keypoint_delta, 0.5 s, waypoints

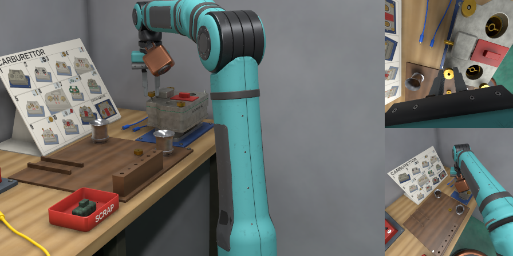R -123 404 1658, 0 100 0, 100 0 8, 22. Camera 539, 0 30 95, 100 0 0

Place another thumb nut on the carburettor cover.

R500507500521499506477499493
